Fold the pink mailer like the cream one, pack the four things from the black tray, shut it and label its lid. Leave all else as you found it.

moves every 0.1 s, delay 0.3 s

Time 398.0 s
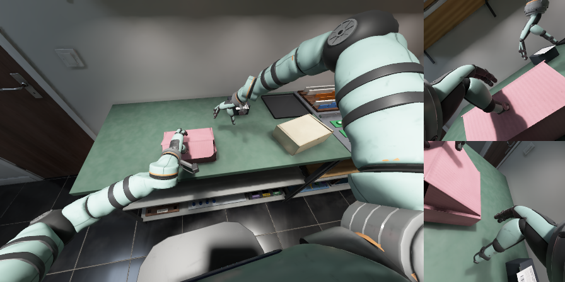C551 R519613378505600498411505546081t513490603i518588604m503589606e564520322 L479611341516580558514557419054t513494604i518427605m503427606e409602263 E486547

R479523491e492524504 Le498498503
R490521493e500522504
R497513494
R501509493 Lt500498501
R502503493
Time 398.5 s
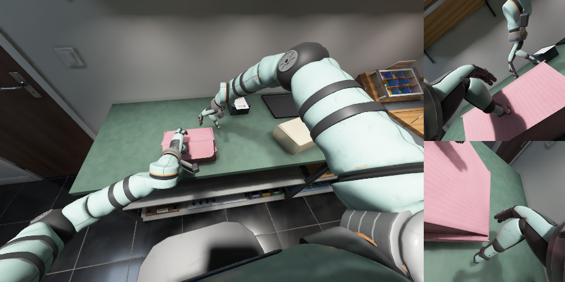C551 R502623377513599492410515541081t513490603i518588604m503589606e551532325 L480610340516580558514556419061t512499604i518425605m503425606e410601263 E486547

R501499494 Lt501497501
R501499496 Lt501497500
Lt501496500
hold
Ri502499501 Lt501498500i500497500m500498500
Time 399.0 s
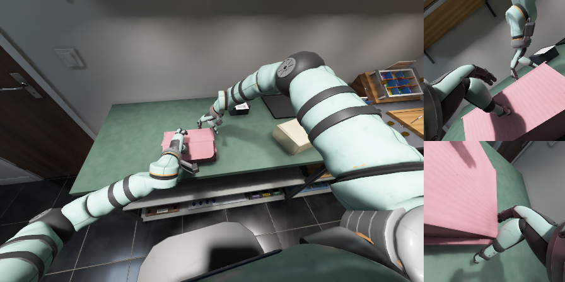C551 R501628374512599493410514542081t513490603i516590604m503589606e552534325 L480611340516580558514556419062t512499605i518425605m503425606e409601263 E486547

Ri503499501 L503494497500501500500t501499500m500497500
L507487493499502501500i500498500m500498500
L511486488500500503500t500503500i500496500m500496500
L515490483501498503500t500501500i500499500m500499500
Ri501500500 L517496481502498504500t500507500i500495500m500495500
L517501482502498504500t500503500i500498500m500499500e519512499
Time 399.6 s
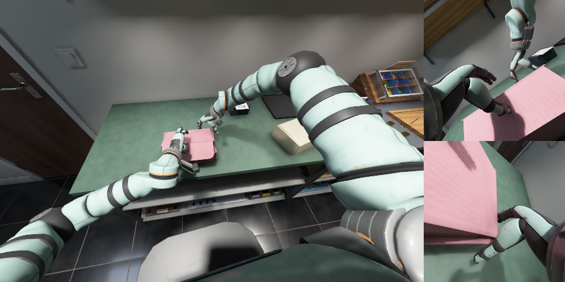C551 R501628374512599493410514542081t513490603i518589604m503589606e552534325 L482608338516581557512556418063t513498604i518422605m503422606e412602264 E486547

L515505485502497504500t500506500i500494500m500494500e517510499
L511509489502497504500t500503500i500497500m500498500
L507511495t500506499i500495499m500493500
Ri500501500 L503511500500499501500t500505499i500497499
L500507502
